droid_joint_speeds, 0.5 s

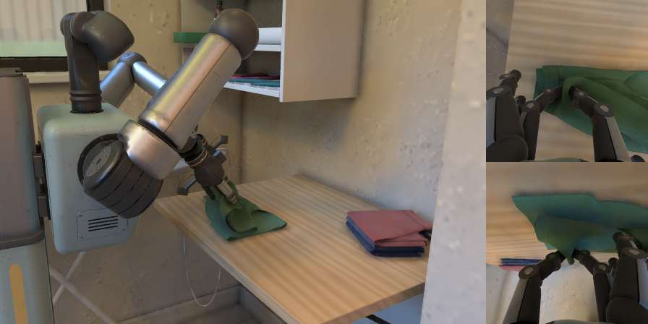R joints 137 -4 -104 133 -71 -4 134, 410 37 87, 61 4 -79, -5 100 2, 0, tips 0 -9 145, 23 78 145, 0 9 147, -23 78 145. L joints -49 131 61 143 -73 -15 -87, 475 226 66, 54 3 -84, 5 -100 -1, 1, tips 0 9 145, 23 -78 145, 0 -10 147, -23 -78 145. Torso joints 547. Camera -87 -996 499, 44 86 -26, 89 -46 1

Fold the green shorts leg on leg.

[0.22, 0.03, -0.11, -0.07, 0.13, -0.03, -0.14, 1.00, 0.000, 0.000, 0.000, 0.000, 0.000, 0.000, 0.000, 0.000, 0.000, 0.000, 0.000, 0.000, 0.17, 0.05, -0.17, -0.06, 0.13, -0.06, -0.05, 1.00, 0.000, 0.000, 0.000, 0.000, 0.000, 0.000, 0.000, 0.000, 0.000, 0.000, 0.000, 0.000, 0.002]
